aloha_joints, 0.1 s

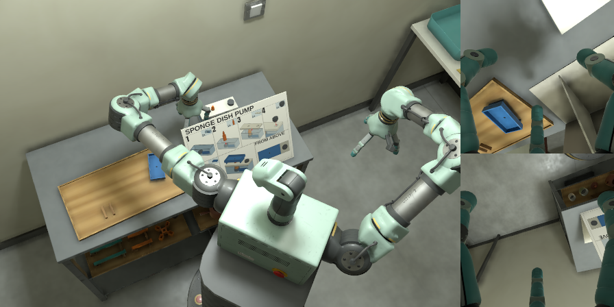R joints 137 24 -142 103 151 -71 -23, 482 -173 1140, 0 0 -100, 0 100 0, 142, tips 0 -82 147, 71 41 147, -71 41 147. L joints 84 77 -104 103 -120 83 -44, 404 474 911, 1 0 -100, 67 -74 1, 102, tips 0 59 146, 51 -29 147, -51 -30 147. Torso joints 438. Base. Camera -442 -21 2477, 44 17 -88, 43 -90 4
[1.467, 1.340, -1.820, 1.793, -2.101, 1.446, -0.771, 0.72, 0.000, 0.059, 0.146, 0.051, -0.029, 0.147, -0.051, -0.030, 0.147, 2.391, 0.412, -2.470, 1.791, 2.636, -1.243, -0.395, 1.00, 0.000, -0.082, 0.147, 0.071, 0.041, 0.147, -0.071, 0.041, 0.147, 0.438, 0.000, 0.000, 0.000]

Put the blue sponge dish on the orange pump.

[1.421, 1.492, -1.834, 1.877, -2.113, 1.380, -0.832, 0.72, 0.000, 0.059, 0.146, 0.051, -0.030, 0.147, -0.052, -0.030, 0.146, 2.390, 0.412, -2.470, 1.791, 2.635, -1.243, -0.395, 1.00, 0.000, -0.082, 0.147, 0.071, 0.041, 0.147, -0.071, 0.041, 0.147, 0.438, 0.000, 0.000, 0.000]
